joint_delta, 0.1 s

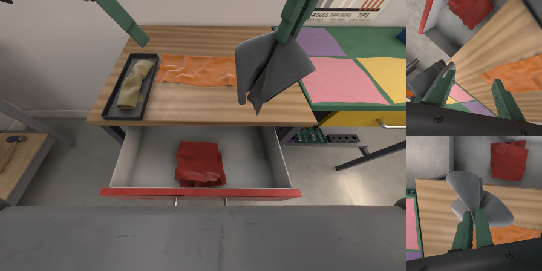R joints 156 31 -87 94 118 -106 50, 487 -136 1013, -2 1 -100, -31 95 2, 7. L joints 144 44 -80 98 123 -81 1, 515 118 995, 0 -55 -83, 85 43 -29, 58. Torso joints 241. Base. Head 0 60. Camera 230 0 1123, 50 0 -87, 0 -100 0

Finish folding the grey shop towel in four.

R494478502471486499467499 L481487527478506515428500 B500500500 E500499
